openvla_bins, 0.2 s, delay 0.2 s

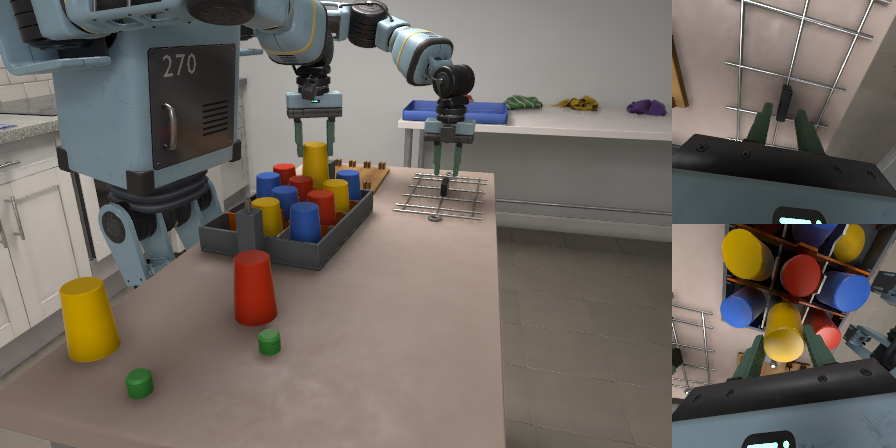R -45 -158 1052, 1 93 37, -99 7 -15, 53. L 266 -129 1183, 1 92 38, 95 11 -29, 33. Base. Camera 386, -1 -93 -37

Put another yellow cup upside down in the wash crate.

128 142 134 128 128 128 113 128 128 128 128 128 128 76 128 128 128
